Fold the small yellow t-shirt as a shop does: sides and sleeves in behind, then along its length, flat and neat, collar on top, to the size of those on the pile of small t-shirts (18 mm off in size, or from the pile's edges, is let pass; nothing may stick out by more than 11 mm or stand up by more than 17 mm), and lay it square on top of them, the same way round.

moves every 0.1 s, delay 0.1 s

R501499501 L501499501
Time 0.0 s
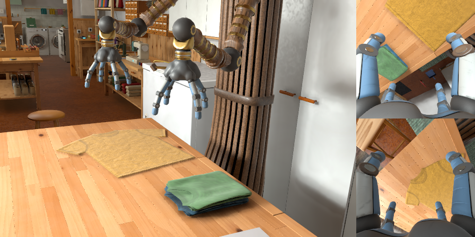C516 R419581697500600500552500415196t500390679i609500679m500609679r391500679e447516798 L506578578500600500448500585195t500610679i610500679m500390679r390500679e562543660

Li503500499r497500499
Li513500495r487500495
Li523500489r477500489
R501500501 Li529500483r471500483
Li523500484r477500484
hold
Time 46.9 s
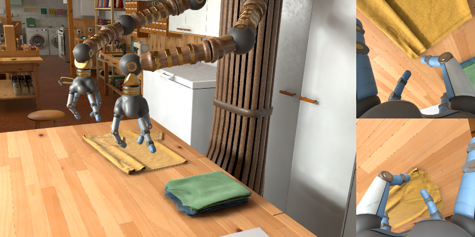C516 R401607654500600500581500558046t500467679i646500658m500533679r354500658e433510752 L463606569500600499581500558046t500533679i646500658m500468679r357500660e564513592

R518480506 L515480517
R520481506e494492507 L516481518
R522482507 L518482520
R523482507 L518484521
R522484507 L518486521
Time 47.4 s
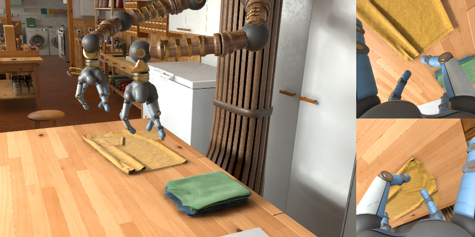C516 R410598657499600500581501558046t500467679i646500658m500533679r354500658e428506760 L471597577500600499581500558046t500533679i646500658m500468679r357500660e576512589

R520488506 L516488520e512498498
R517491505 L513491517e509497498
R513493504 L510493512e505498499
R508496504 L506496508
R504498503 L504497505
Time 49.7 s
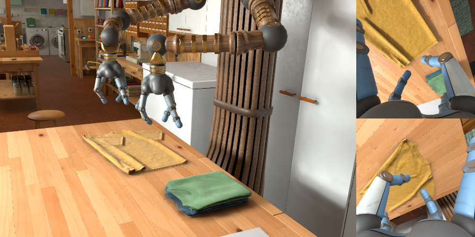C516 R431593662500600500581500558046t500467679i646500658m500533679r354500658e426507765 L486594588501600500581500558046t500533679i646500658m500468679r357500660e590513588

R535507511 L521510507
R534507511 L520510507
R534509511 L519511507e513505502
R532511511 L518512508500501500500e512504502
R532511511500501499500 L517513508
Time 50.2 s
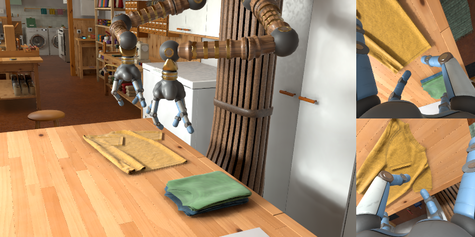C516 R450598667500600500582500558046t500467679i646500658m500533679r354500658e427512768 L496601591499600500582501557046t500533679i646500658m500468679r357500660e600516589

R530511510 L517513507
R530513510e505509497 L516514507
R528514510 L515515507
R527515510500501500500 L514515506500501500500
R526518510 L513516506
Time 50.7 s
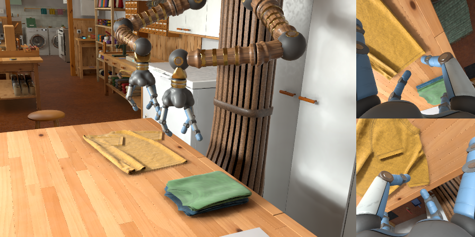C516 R465605672500600500583500556046t500467679i646500658m500533679r354500658e430518769 L505609594499600500583501556046t500533679i646500658m500468679r357500660e608521592

R524521510 L512517506
R522523509 L511518506
R519523508 L509517505
R515520507 L507514504
R511516505 L505511504e499503501
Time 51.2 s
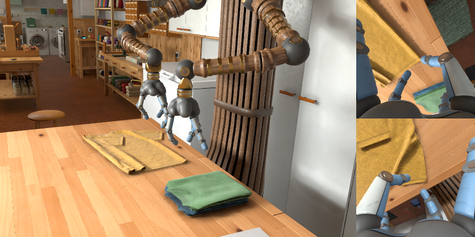C516 R477617676500600500583500556046t500467679i646500658m500533679r354500658e434526769 L510618597499600500583500556046t500533679i646500658m500468679r357500660e613525596

R507511504 L503507503
R505507503 L502504502
hold
hold
hold
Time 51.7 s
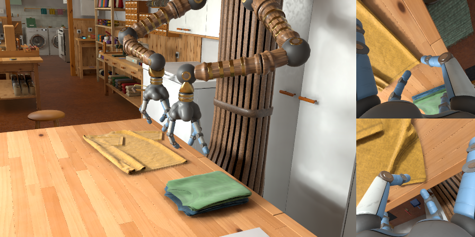C516 R479621676500600500583500556046t500467679i646500658m500533679r354500658e435528769 L511621597499600500583500556046t500533679i646500658m500468679r357500660e613526596

hold
hold
L500499501
hold
L500499501
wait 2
R500502502 L500501501
R500504503 L500504500
R500508504 L499508499
R499512504 L499511499
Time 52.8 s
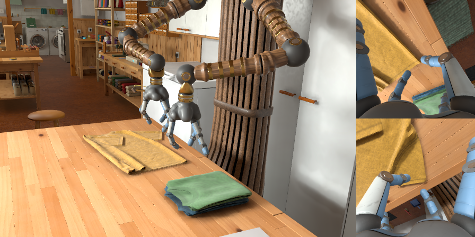C516 R479622677500600500583500556046t500467679i646500658m500533679r354500658e435529769 L510622596499600500583500556046t500533679i646500658m500468679r357500660e612527596

R499514504 L499513500499500499500
R500514504e502503498 L499514500
R500514503 L500513500
R500513502 L501513500
R501513501 L501513501
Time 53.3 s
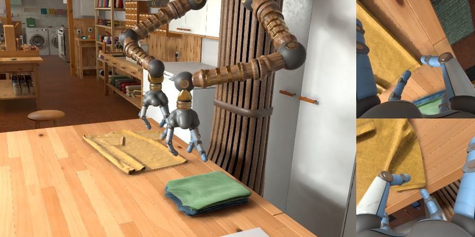C516 R478630678500600500583500556046t500467679i646500658m500533679r354500658e437532770 L510630595500600500583500556046t500533679i646500658m500468679r357500660e610530598

R501513501 L501512502
R500510502 L500509502
R500505502 L500505502
R500502501 L500502501
hold
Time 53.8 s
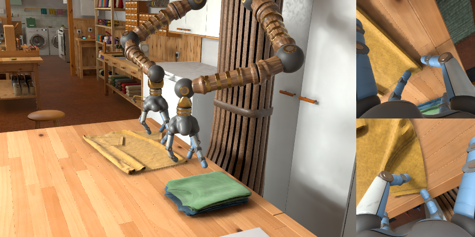C516 R478635678500600500583500556046t500467679i646500658m500533679r354500658e438534769 L510635596500600500583500556046t500533679i646500658m500468679r357500660e609532599

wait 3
R500500502
R500501502 L500500502
L500501502
hold
R501501501
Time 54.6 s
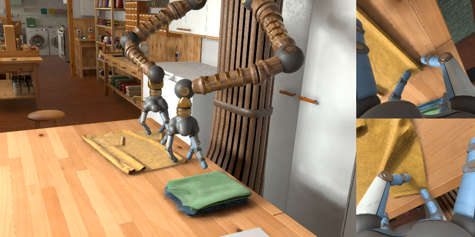C516 R478636678500600500583500556046t500468679i646500658m500533679r354500658e438534769 L510636596500600499583500556046t500533679i646500658m500468678r357500660e609533599

L501500501
hold
R500501501 Lm500499501
Lm500499501
Rt500499500 L500501501
hold
R501502501 Lm500498501
L501500501
R500501502m500501501
hold
Rt500499501
Lm500497502
hold
Rt500504500m500496500 Lt500495500m500504501r497500497
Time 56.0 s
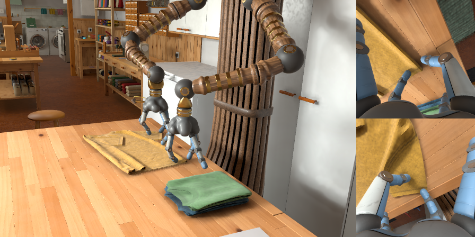C516 R478636678500600500583500556045t500468679i646500658m500532679r354500658e438534769 L510636595500600499583500556046t500533679i646500658m500468679r357500660e609533599

Rt500505500 Lm500505500
Rt500505500m500495500 Lt500495500m500506500
Rt500505500m500496500 Lt500495500m500506500r497500497
R501501501t500505500m500496500 Lt500495500m500505500
Rt500505500m500496500 Lt500495500m500505500
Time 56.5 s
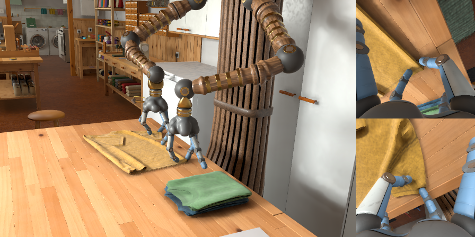C516 R478636678500600500583500556030t500476679i646500658m500525678r354500658e438534769 L510636595500600499583501556028t500524679i646500658m500477679r358500661e609533599

Rt500505500m500496500 Lt500495500m500505500
Rt500505500m500496500 Lt500495500m500504500
Rt500505500m500496500 Lt500495500m500504500
Rt500505500m500496500 Lt500495500m500504501
Rt500505500m500496500 Lt500495500m500504501
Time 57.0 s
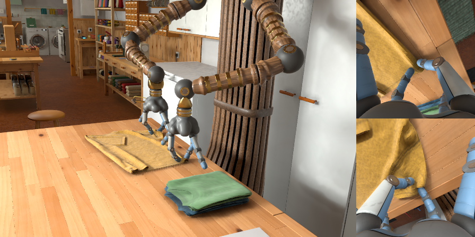C516 R478636678500600500583500556018t500483679i646500658m500520678r354500658e438534769 L510636595500600499583500556015t500517679i646500658m500483678r358500661e609533599

R500502502t500505500m500496500 Lt500495500m500504501
Rt500505500m500496500 Lt500495500m500505500
R501501502t500504500m500496500 Lt500495500m500505500
Rt500504501m500496501 Lt500495500m500505500
Rt500504500m500496500 Lt500494499m500504500
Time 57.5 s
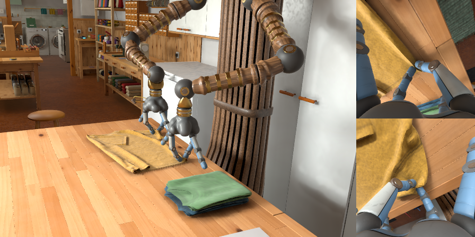C516 R478636678500600500583500556004t500491679i646500658m500514679r354500658e438534769 L510635595500600499583500556001t500510680i646500658m500490679r358500661e609533599

Rt500505500m500496500 Lt500493499m499500500
Rt500506500m500495500 Lt500495499m500502499
Rt500502500m500494500 Lt500488493i497500503m500516491r498500498
Rt500510494i497500502m500485492r502500502 L500501501t500480486i493500506m500529481r502500501
Rt500521486i493500506m500472481r507500506 Lt500474481i493500506m500537473r505500504
